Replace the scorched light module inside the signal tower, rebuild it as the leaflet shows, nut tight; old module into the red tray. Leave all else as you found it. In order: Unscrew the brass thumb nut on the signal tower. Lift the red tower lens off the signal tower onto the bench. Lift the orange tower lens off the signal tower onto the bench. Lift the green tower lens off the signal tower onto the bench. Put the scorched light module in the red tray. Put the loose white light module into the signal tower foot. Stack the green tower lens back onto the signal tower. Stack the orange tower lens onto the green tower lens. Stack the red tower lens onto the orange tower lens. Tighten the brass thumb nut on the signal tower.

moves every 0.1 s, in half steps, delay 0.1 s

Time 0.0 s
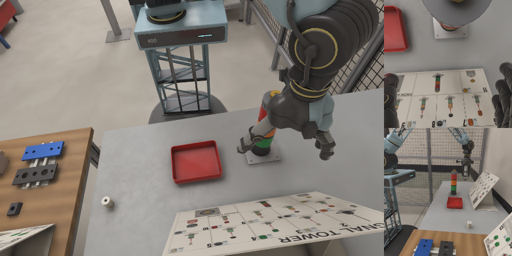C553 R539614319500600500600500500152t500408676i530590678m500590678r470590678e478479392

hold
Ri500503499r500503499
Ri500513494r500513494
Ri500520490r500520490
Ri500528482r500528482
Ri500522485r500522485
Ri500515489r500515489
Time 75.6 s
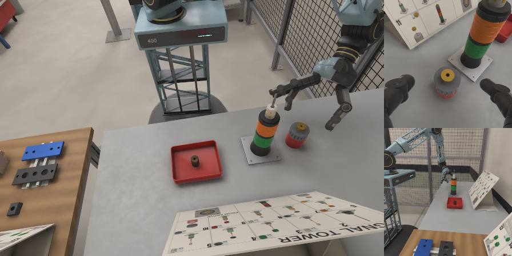C553 R575637359449564443425500566105t500435676i530625657m500563678r470625657e533505396

R483578479t500510500m500489500
R481580479m500489500
R485564481t500505500m500489500e510544475
R491538491t500505500m500489500
R495518495t500506500m500488500
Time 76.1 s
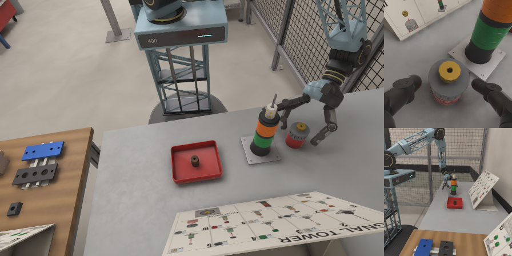C553 R571654355449564443425499566079t500445676i530624657m500548678r470625657e537516391

Rt500508500m500488500
Rt500510500m500495500
Rt500512500m500495500
Rt500512500m500500499
Rt500500499m500496499r500499501
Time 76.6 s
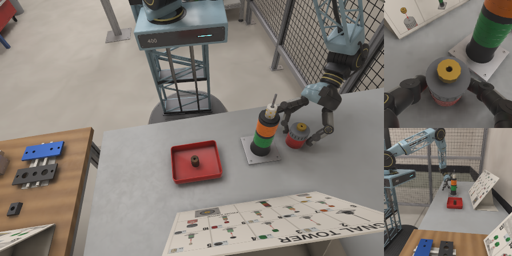C553 R571655354449564443425500566056t500457676i530624657m500537679r470625657e537517390

Rt500501499i500496503m500490497r500496504
R500498500t500504499i500493506m500481496r500493506
R500494500t500509498i500493506m500481495r500493506
R500484500t500512498i500492506m500483496r500492506
R498472502t500513497i500492506r500492506
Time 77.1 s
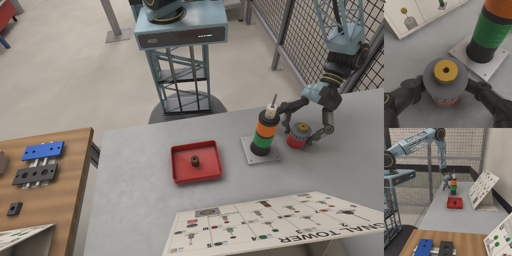C553 R571654354449564443425500566052t500457676i530617663m500532677r470617663e537517390

R498450502i500492506r500492506
R498422500t500513498i500492505m500483496r500492505
R496394499t500512498i500492505r500492505e456426522
R490374499i500492505r500493504e444416526
R484364498i500492505r500492504
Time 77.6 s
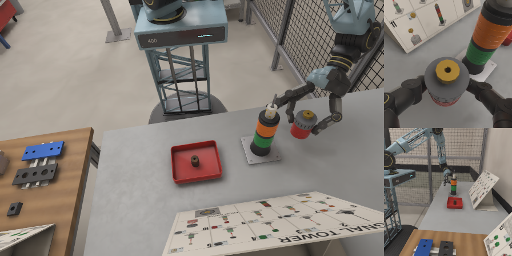C553 R570636354449564442425500566052t500458675i530606671m500533678r470606671e531506394

R479362495
R473364494i500496502r500494503
R461368492r500494503
R447374490
R431382488i500499500e414424550
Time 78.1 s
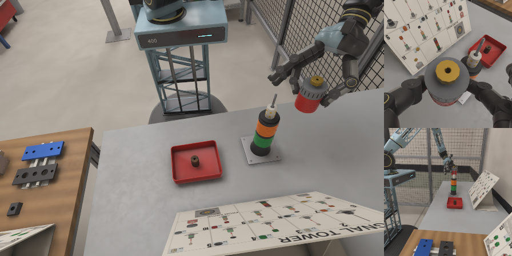C553 R563602353450564442425500566052t500458675i530599675m500533678r470597675e514483405

R421404486
R416434483i500498501
R425464485i500497501
R443484487
R467494493
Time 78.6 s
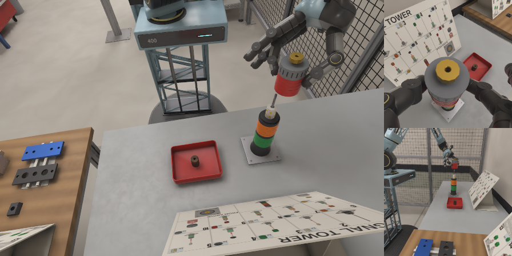C553 R544584349449564443425500566052t500458675i530596676m500533678r470595676e495467417

R486498498
hold
hold
R496520499
R494542501
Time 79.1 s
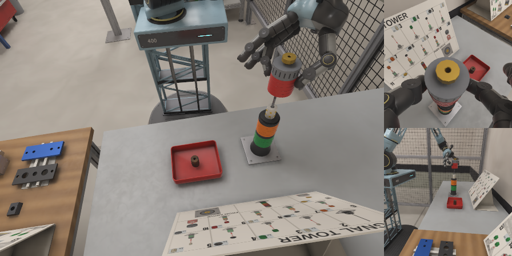C553 R541584349449564443425500566052t500458675i530595676m500533678r470595676e492466419

R496564499
R500570500
R500562502
R500548502
R498536502
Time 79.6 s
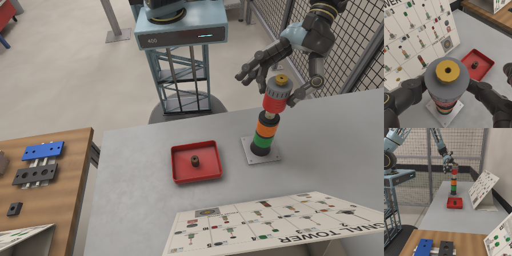C553 R540599349449564443425500566052t500458675i530595676m500533678r470595676e498471411

R500534500
R500534500
R500534500
R500530500
R500526500
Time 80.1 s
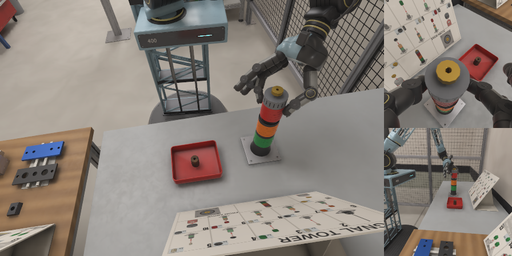C553 R540608349449564443425500566052t500458675i530595676m500534678r470595676e502476406

R500516500
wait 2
R500500500t500508499m500486497
R500498500t500503500m500495499
Rt500499500m500501500
R500496500
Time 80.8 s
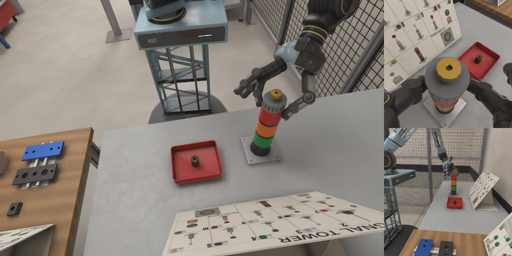C553 R540611349449564443425500566053t500458676i530595676m500534678r470595676e503478404

R502480502500500498500t500499500
R503460505501504494500t500499500m500501500e475478517
R503440505507520483500t500497500m500502500
R502432500513536468500t500493500i500510495m500509500r500510495
R499434494519552452500t500492500i500517491m500511500r500517491
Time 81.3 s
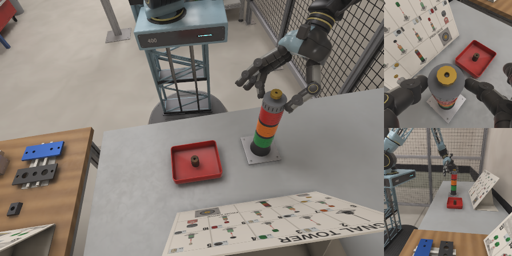C553 R541603350450570449431504573058t500456676i530595676m500537678r470595676e499474407

R495442491523562443500t500494500i500520488m500509500r500523486
R494452487523564439500t500497500i500516489r500519487
R494460487523562441500t500500501i500514489r500510492
R493466491522560445500t500501500i500510492r500507494
R491472491522556447500
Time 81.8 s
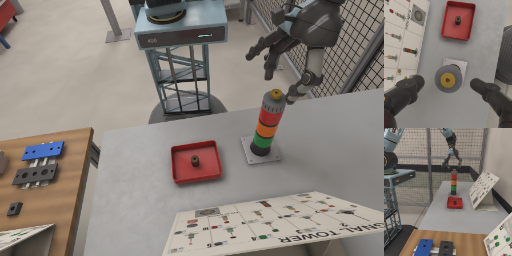C553 R540590349473595484481511598074t500450676i530619661m500547678r470620661e479465414

R491478491517546454500i500503497r500504496
R493484493513534466500
R497492495509520481500i500501499
hold
hold
